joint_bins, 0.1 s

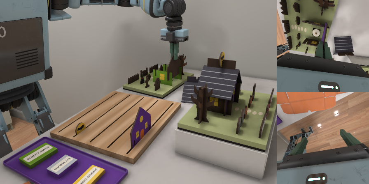R joints 68 102 -48 119 -81 90 -160, 310 -507 1057, 0 0 -100, 0 -100 0, 110. L joints 87 80 -78 91 86 -82 106, 421 549 939, 0 0 -100, 100 10 0, 4. Torso joints 476. Base. Camera 1026 -334 1235, -63 67 -40, 74 67 -5

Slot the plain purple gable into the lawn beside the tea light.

128 128 128 128 128 128 128 255 126 128 127 128 127 131 128 0 128 128 128 128
